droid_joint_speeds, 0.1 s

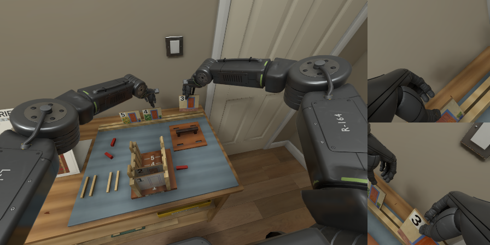R joints 108 32 -119 75 90 -37 42, 687 -146 192, 4 16 -99, 99 15 7, 0, tips 13 33 105, 18 47 105, 3 43 105, -11 39 102, -23 41 92. L joints 95 6 -114 44 94 -38 39, 735 18 140, 4 -16 -99, -99 14 -7, 22, tips 13 -22 105, 18 -56 106, 3 -57 105, -10 -57 102, -23 -59 92. Torso joints 710. Base. Head -12 44. Camera 136 -18 563, 70 -15 -70, -21 -98 0

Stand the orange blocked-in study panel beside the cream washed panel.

[0.47, -0.01, -0.12, 0.77, -0.32, -0.21, 0.86, 1.00, 0.000, 0.000, 0.000, 0.000, 0.000, 0.000, 0.000, 0.000, 0.000, 0.000, 0.000, 0.000, 0.000, 0.000, 0.000, 0.00, 0.00, 0.00, 0.00, 0.00, -0.01, -0.01, 0.73, 0.000, 0.000, 0.000, 0.000, 0.000, 0.000, 0.000, 0.000, 0.000, 0.000, 0.000, 0.000, 0.000, 0.000, 0.000, -0.003, 0.000, 0.000, 0.00, 0.00, 0.00]
